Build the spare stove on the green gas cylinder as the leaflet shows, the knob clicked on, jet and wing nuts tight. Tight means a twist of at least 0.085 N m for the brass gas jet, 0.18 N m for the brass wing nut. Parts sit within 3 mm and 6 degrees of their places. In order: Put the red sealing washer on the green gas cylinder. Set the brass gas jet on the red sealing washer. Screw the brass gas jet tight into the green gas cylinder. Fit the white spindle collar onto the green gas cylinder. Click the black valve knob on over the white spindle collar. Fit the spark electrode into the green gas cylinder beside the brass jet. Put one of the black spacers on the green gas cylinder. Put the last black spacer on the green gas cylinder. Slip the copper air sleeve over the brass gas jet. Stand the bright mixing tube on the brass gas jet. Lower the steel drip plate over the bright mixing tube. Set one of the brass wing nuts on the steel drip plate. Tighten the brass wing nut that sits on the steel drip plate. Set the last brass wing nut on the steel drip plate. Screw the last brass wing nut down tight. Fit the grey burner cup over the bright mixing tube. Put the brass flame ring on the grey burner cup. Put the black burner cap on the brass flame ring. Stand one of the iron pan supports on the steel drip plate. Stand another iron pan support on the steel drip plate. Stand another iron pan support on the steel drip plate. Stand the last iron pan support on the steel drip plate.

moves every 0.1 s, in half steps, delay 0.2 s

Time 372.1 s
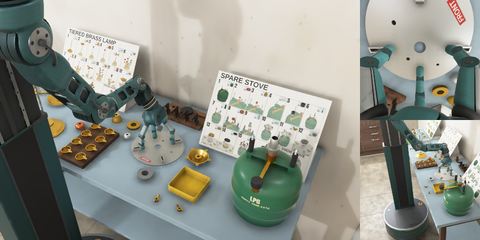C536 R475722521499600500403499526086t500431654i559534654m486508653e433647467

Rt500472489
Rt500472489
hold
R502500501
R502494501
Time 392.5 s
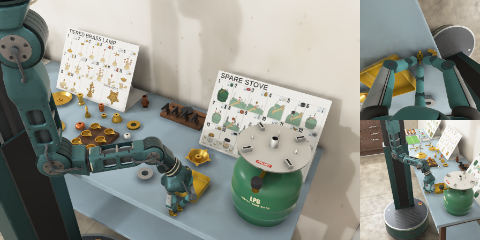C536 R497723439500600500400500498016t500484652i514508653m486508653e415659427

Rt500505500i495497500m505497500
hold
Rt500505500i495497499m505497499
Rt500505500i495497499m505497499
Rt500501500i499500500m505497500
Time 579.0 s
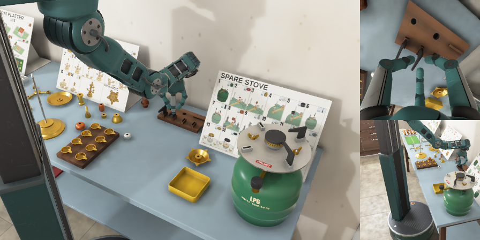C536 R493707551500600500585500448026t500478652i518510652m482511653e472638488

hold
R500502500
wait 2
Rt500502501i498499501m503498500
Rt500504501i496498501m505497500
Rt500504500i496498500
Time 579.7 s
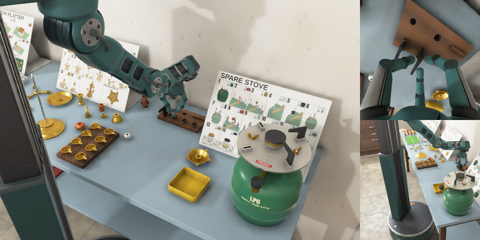C536 R493710551500600500585500448026t500478652i518510652m482511653e472637489

Rt500506500i495497500m505497500
Rt500506500i495497500m505497500
Rt500505500i495497500m505497500
Rt500506500i495497500m505497500
Rt500501499i494497499m503498499
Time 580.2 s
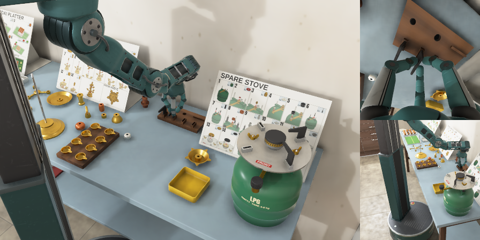C536 R493710551500600500585500448011t500486653i512507653m488507653e472637489

Rt500500499i494496499m500500499
Rt500504498i496498498m504498498
Rt500510497i494496496m508495496
Rt500514494i490494493m513492493
Rt500515493i487492492m514491492
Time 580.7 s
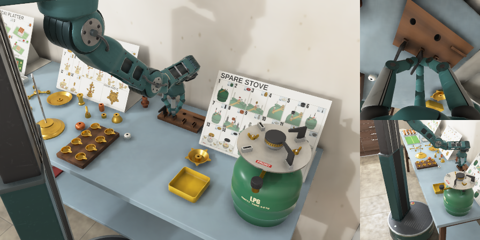C536 R493710551500600500585500448005t500486653i508504653m491505652e472637489

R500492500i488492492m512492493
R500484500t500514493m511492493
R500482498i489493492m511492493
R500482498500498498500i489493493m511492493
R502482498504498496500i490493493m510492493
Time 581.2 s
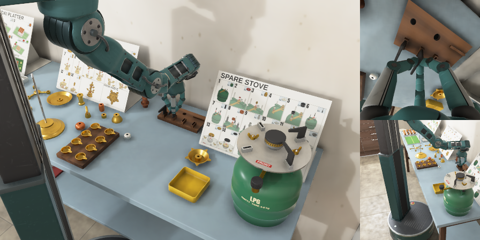C536 R493708551500600500585500448001t500487653i506504652m494504652e472637488

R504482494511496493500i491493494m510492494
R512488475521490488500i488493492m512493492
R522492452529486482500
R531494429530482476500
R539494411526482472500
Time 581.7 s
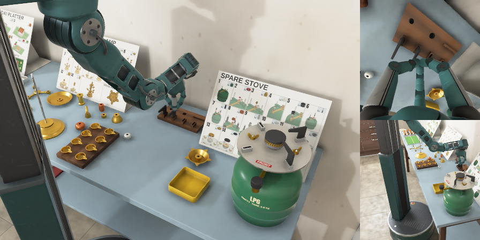C536 R496704548507599512588499452000t500492651i506503652m494503652e469643481

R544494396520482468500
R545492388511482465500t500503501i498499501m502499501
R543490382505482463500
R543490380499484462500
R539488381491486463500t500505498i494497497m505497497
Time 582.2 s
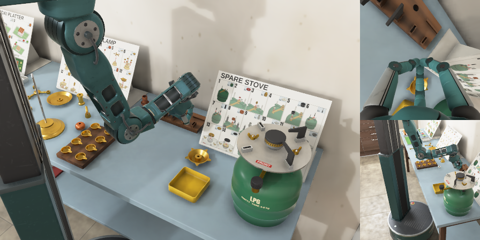C536 R507701522530589534592481467000t500492653i507504653m493504653e457656457

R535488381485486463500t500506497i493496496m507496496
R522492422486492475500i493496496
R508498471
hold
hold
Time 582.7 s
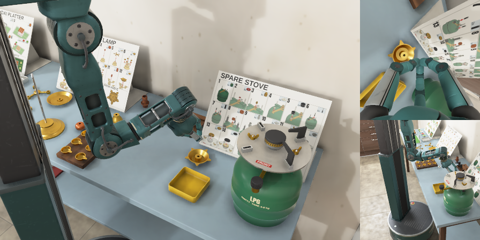C536 R516698495550580533586454479000t500492654i507504654m494504653e445659444

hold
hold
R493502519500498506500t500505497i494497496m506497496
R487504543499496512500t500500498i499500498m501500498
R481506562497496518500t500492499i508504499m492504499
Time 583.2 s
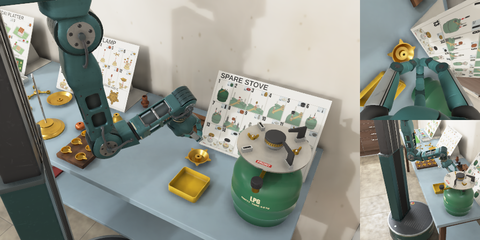C536 R516698496550580532587454480000t500492654i507504653m494504653e445659444

R476506576498496522500t500487499i512507499m488507499
R469508591496496526500i512507500m488507500
R464508599492498531500t500493500
R458504604489504533500i503502500
R458502606486510531500m499500500
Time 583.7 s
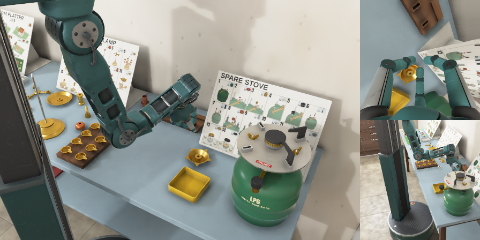C536 R508701516532590531595472484023t500480652i517510652m483510652e455657453

R460500599484518529500
R463498587482526527500
R472498572480534524500
R479500560481538519500
R484502547485534515500
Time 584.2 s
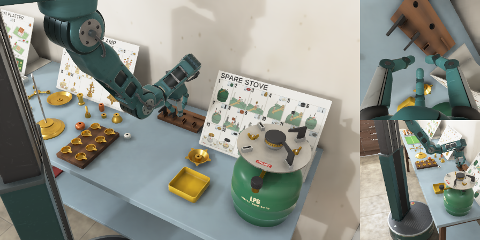C536 R497701542509599512595495470027t500478652i519511652m481511652e467647475

R489504535489528511500
R493504519494516506500
hold
hold
hold
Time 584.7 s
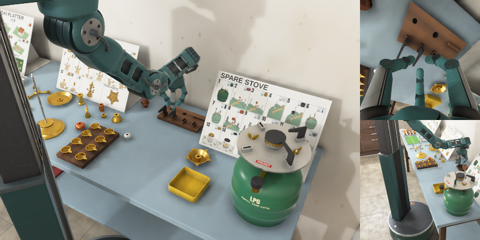C536 R493702551500600499586500448027t500478652i519511652m481511652e471638488

hold
hold
R504512502502500498500
R504524502
R502528500
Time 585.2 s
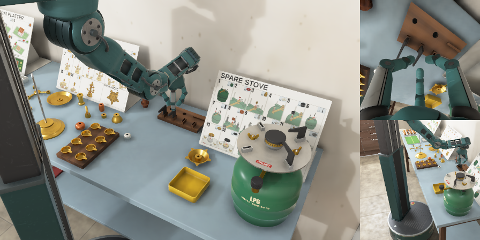C536 R493703551500600500586500448027t500478652i519511652m481511652e471638488

R502526500
R502522500
R500518500
hold
hold
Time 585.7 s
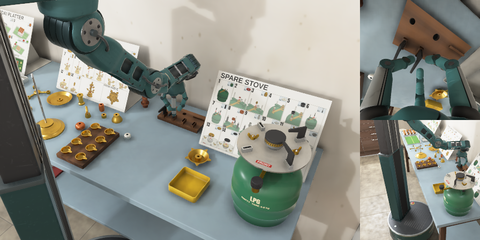C536 R494709551501600500586500448027t500478652i519511652m481511652e472637488

hold
hold
Rt500505500i497498500m504498500
hold
Ri497498500m504498500
Rt500505500i496498500m504498500
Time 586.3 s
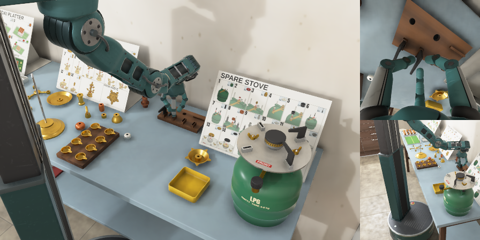C536 R494710551501600501586500448023t500481652i518510652m482510652e472637489

Rm504498500
Rt500505500i496498500m504498500
Rt500505500i496498500m504498500
Rt500503500i496498500m504498500
Rt500499500i496498500m500500499
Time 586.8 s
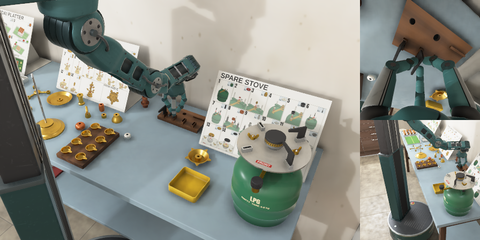C536 R494710551501600501586500448011t500487653i513508652m487507653e472637489

Ri495497500
Rm499500499
Rt500506498i497498498m505497499
Rt500511496i493496495m510494496
Rt500514494i489493492m514492493
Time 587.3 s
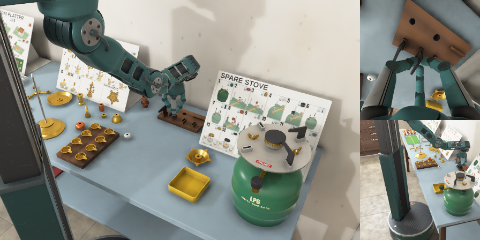C536 R494710551501600501586500448009t500486653i509505653m488507652e472637489

Rt500513493i489493492
Rt500512494i490493493m510494494
Ri491494494m508495495
Ri492494495m508494495
Ri492494495m508494495
R500494500i492493495m508494495
R500490500i492493494m508494494
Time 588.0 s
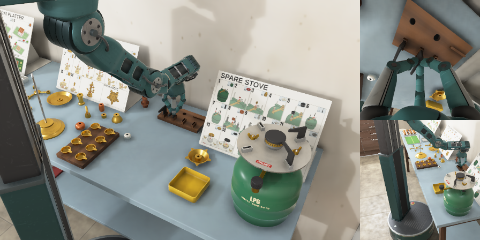C536 R494710551501600501586500448003t500488653i507504651m493504651e472637489

R500488500t500513493i493493494m508494494
R500486500i493493494m508493494
R500482500i493493495m507493495
R500482500i493492495m507493495
R502480500i494492495m507493495
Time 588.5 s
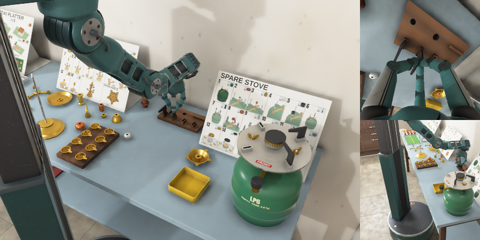C536 R494707551501600501586500448002t500488653i507504651m493504651e472638488

R500484500t500512494i490494494m510494494
R500492500
hold
hold
R505498492513496493500
R510496479525492486500
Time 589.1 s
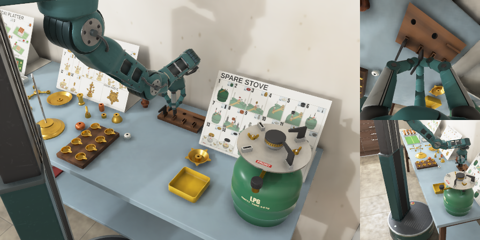C536 R494704551501600501586500448002t500488653i507504651m493504650e472638488

R519494458531488480500
R529492440530484476500
R538490419526484472500
R545486404522484468500
R546486396515484465500
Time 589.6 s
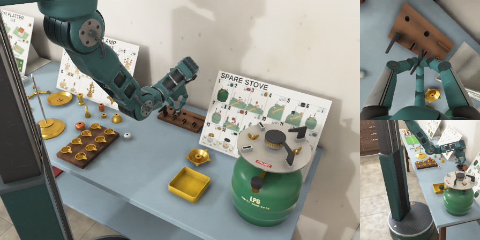C536 R498702544514597522590497456002t500488653i507504651m493504650e465649472

R546486390509484463500
R541484386501486462500
R539482385493488460500
R537482385487490463500
R533482383483492463500
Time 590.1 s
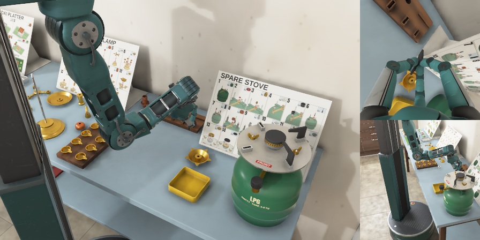C536 R511698515539584539591473468002t500488653i507504651m493504650e452658450

R531482383477494464500
R527480384471494466500
R525478384465496469500
R521478382462498471500
R517478382458500477500
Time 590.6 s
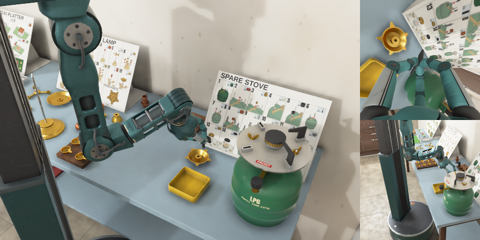C536 R520692483562572530578440484002t500488653i507504651m493504650e439659441

R515478380454502481500
R513476381451502484500
R511474381449502490500
R507472381450504496500
R505470381450504500500
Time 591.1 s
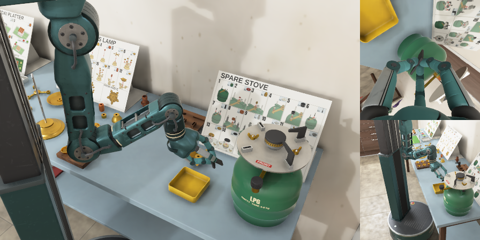C536 R525685450576565505564424512002t500488653i507504651m493504650e431659440

R501470382450504504500
R499468382452506508500
R495466382455506514500
R491466382459504519500
R489466383462504521500
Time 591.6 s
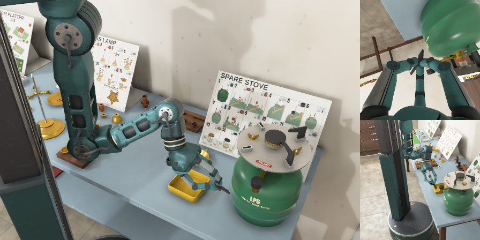C536 R525677417575562476565438543002t500487653i507504651m493504650e433659442

R487464383464504525500
R483464385470504526500
R481462385474502528500
R477460383478502530500
R475460384484502531500
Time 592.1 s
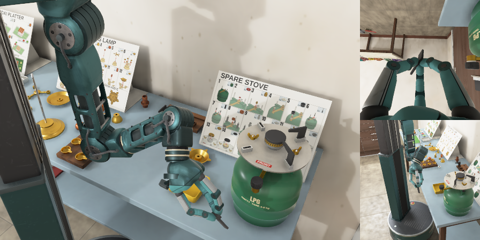C536 R520668385561564454576470557002t500487653i507504651m493504650e444659440

R471458386489500533500
R469458386493498533500
R467456386498498530500
R463456387504498530500
R461454387508498529500
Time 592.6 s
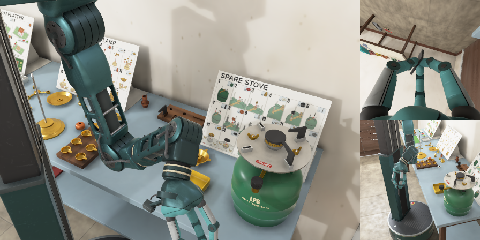C536 R511658354541573446580500561002t500487653i507504651m493504650e459655427

R457454389514498529500
R455454391520496529500
R456456395526496526500
R461462405532498524500
R465470416534500521500
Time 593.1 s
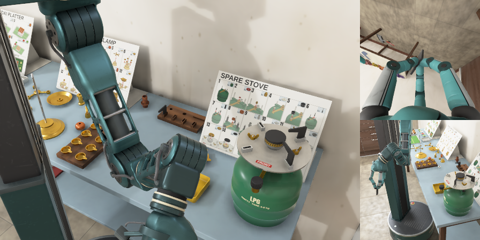C536 R499647324520588457575514564002t500487653i507504651m493504650e471642400

R477480436533500517500
R488488455531500512500
R496494478519500507500
hold
hold
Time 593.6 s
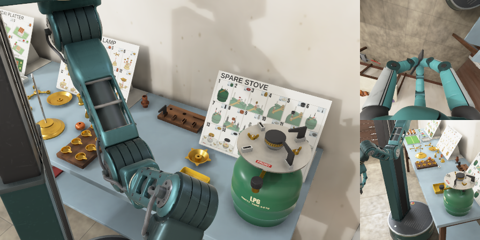C536 R491640304503599488572506569002t500487653i507504651m493504650e475615375

hold
hold
hold
B498500503
B492500514
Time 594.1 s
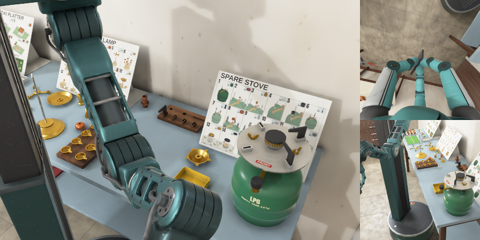C536 R490640304502599490572505569002t500487653i507504651m493504650e475613374

B483500528
B475499542
R494498500 B468499553
B462498562
R500500500 B458498569
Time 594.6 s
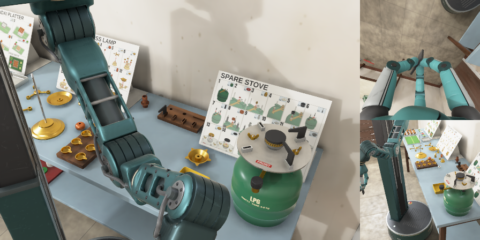C536 R495640307503599490567506574002t500487653i507504651m493504650e473613376

B457497572
B457497572
B460497567
B464498560
B469498551
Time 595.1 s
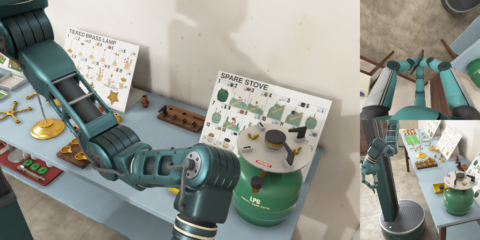C536 R505640320506599491545505589002t500487653i507504651m493504650e467613381

R503500499 B475499540
B484499526
R500500500 B493500513
B501500509
R503500504 B509500518
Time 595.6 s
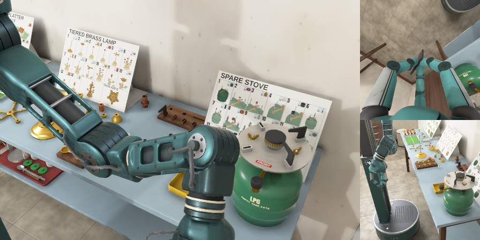C536 R510640329507599492529505596002t500487653i507504651m493504650e462613383

B517500533
R504498506 B524501548
B529501559
R502498508 B533502567
B535502572
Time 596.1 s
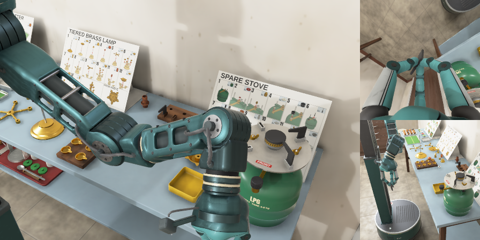C536 R520640345508599493520505598002t500487653i507504651m493504650e467613395

B536502574
B536502573
B534502570
R499500501 B530502562
B525502552
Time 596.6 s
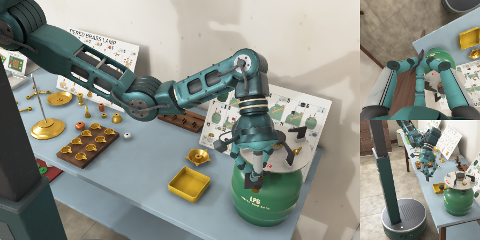C536 R543640400509599495494505600002t500487653i507504651m493504650e478613433

B520501539
R497498492 B513501523
R499498491 B505501509
R500498490
hold
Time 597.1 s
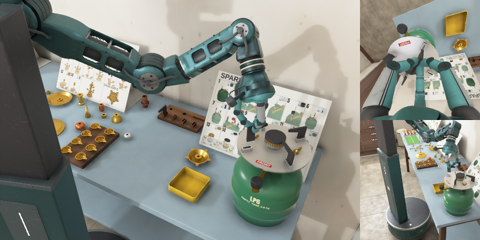C536 R549640438510599496477506597002t500487653i507504651m493504650e480613459

hold
hold
R499500506
hold
hold
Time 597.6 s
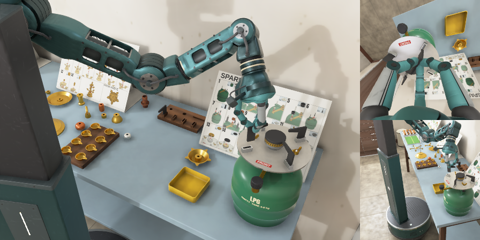C536 R549640437510599497476505597002t500487653i507504651m493504650e480613459

hold
B500500500 E494500
E478500
E454500
E425500
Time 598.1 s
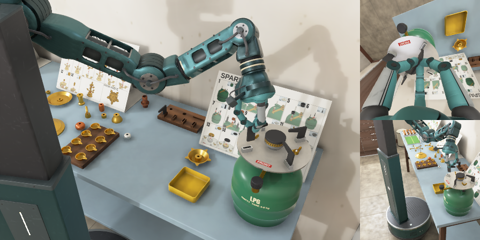C536 R549640437510599497477505597002t500487653i507504651m493504650e480613459

E397500
E373500
E354500
E341500
E333500
